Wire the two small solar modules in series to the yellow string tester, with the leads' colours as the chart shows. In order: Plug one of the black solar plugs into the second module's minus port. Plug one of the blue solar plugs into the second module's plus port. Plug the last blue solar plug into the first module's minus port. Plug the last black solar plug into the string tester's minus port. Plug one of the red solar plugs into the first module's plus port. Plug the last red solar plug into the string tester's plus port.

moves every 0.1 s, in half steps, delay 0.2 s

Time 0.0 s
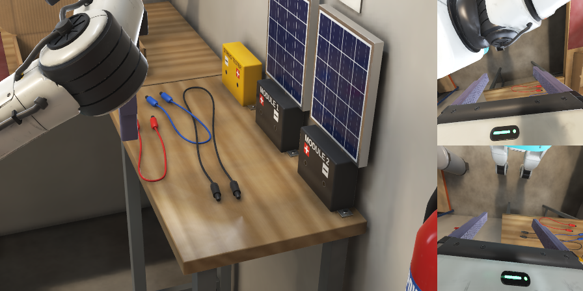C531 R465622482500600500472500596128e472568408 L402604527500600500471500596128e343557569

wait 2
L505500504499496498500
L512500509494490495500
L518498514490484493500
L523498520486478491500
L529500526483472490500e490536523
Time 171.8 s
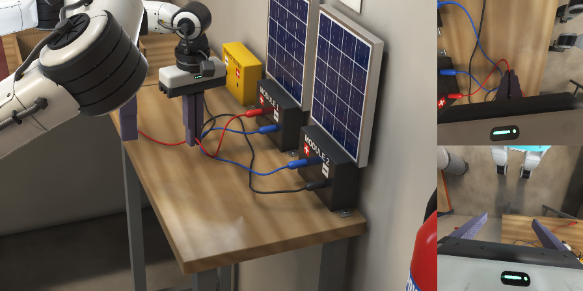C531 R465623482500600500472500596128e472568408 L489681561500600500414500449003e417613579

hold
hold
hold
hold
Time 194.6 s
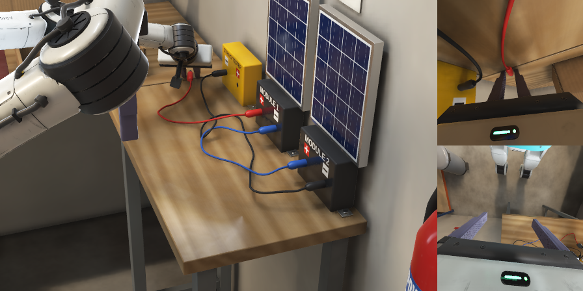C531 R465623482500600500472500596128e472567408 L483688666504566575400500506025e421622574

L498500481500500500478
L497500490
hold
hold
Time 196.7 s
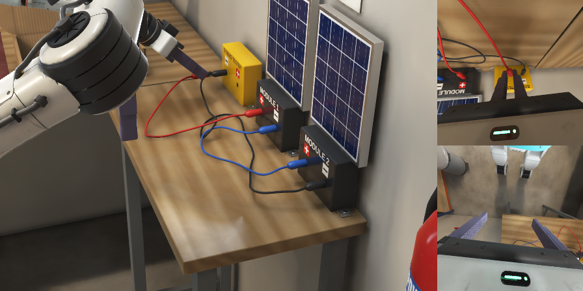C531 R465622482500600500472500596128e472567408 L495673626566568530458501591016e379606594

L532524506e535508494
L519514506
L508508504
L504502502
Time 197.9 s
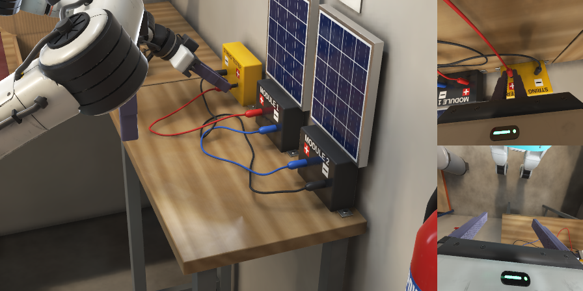C531 R465623482500600500472500596128e472567408 L507679628571565526466500594016e392609591

L518500507
L520500507
L520500507
L523500508
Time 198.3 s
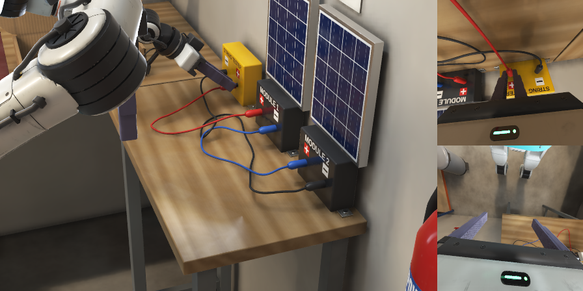C531 R465622482500600500472500596128e472567408 L510679629571566526466500594016e395610590

L528500511
L531500512
L527498510
L527498510502498493500
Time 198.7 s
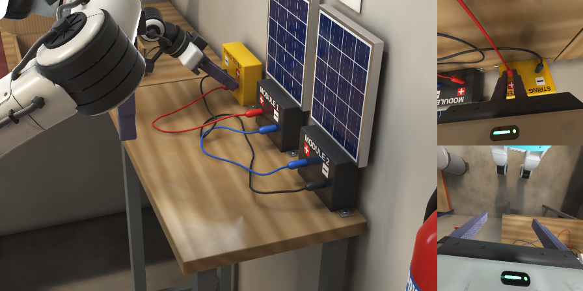C531 R465622482500600500472500596128e472567408 L511679630570567525466500594016e397610590

hold
hold
L514500505
L502500499
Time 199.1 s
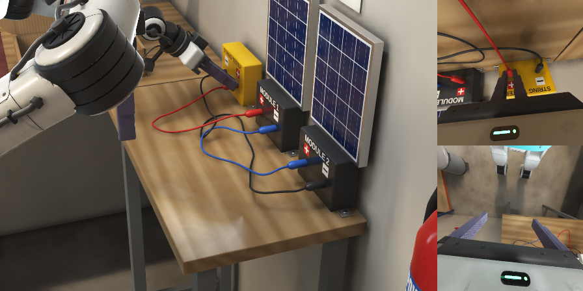C531 R465622482500600500472500596128e472567408 L511679630569568525466500594016e398610589

L499500498
L498498497
hold
hold
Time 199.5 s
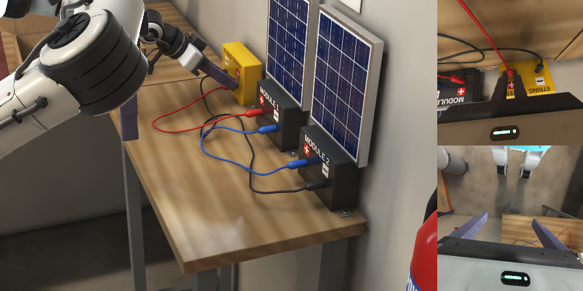C531 R466623482500600500472500596128e472567408 L511679630571566527465500594016e396610590

hold
L499498498500502500514
L500498497
hold
hold
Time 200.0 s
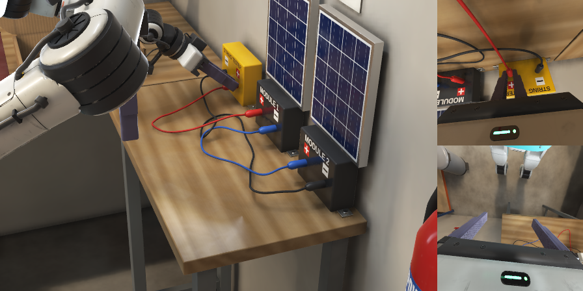C531 R466623482500600500472500596128e472567408 L511679630571565526466500594016e396610590

hold
L497498500
L490482497
L480462493500500500540
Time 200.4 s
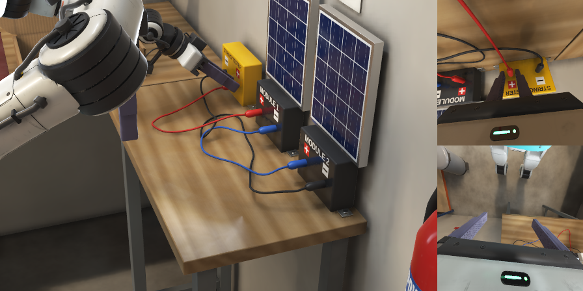C531 R465623482500600500472500596128e472567408 L511679629571565526466500594030e395610590

L463444488498500507540
L452434483494500515540
L451436482491500522540
L451446482489500528540
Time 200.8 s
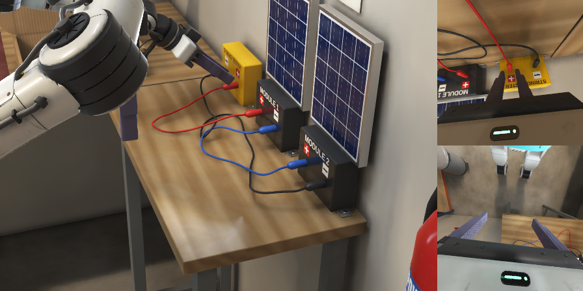C531 R465623482500600500472500596128e472567408 L506672628570567526466500594030e389606592

L451454482490500533527
L454456482488500531500e511466494
L458460481489500528500
L461462484491500524500
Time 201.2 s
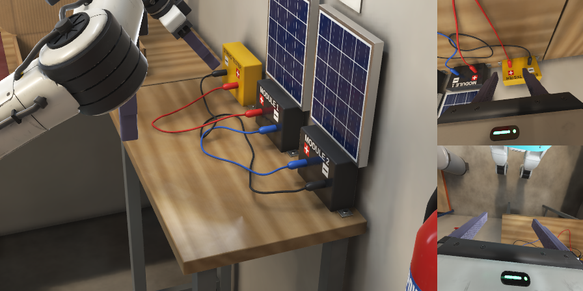C531 R465623482500600500472500596128e472567408 L494658624554582520465500594080e385598592

L468470487493502518500
L478478491496500511500
L489490496499500506500
hold
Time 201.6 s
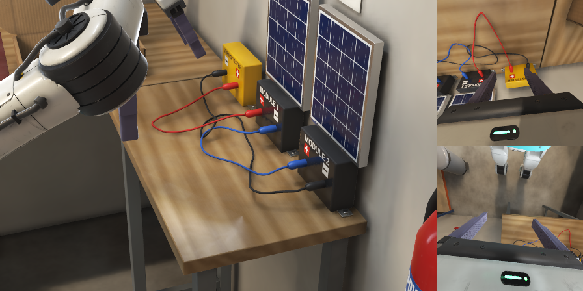C531 R465622482500600500472500596128e472567408 L487651621541590515466500594080e387595592

hold
hold
hold
L500500500
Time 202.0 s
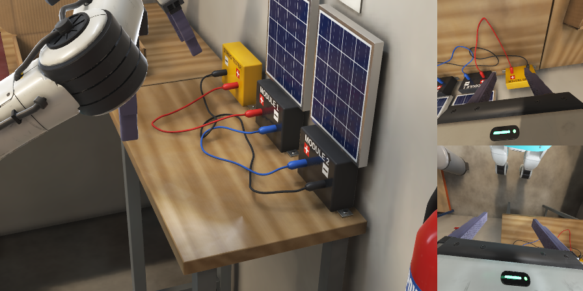C531 R465622482500600500472500596128e472567408 L486650620539591515466500594080e387594591

hold
hold
hold
hold
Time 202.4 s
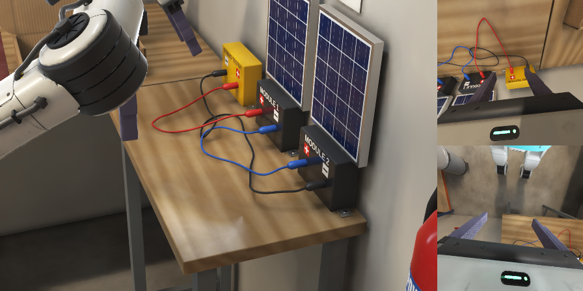C531 R465623482500600500472500596128e472567408 L486650620539591515466500594080e387594591

hold
hold
hold
hold
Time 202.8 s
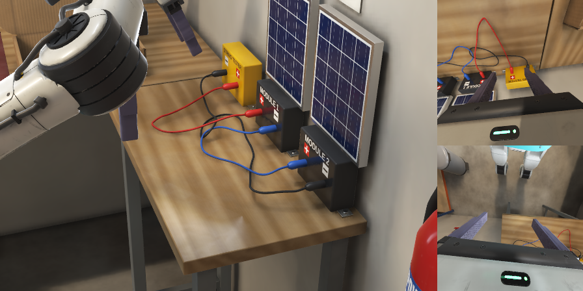C531 R465623482500600500472500596128e472567408 L486650620539591515466500594080e387594591

done
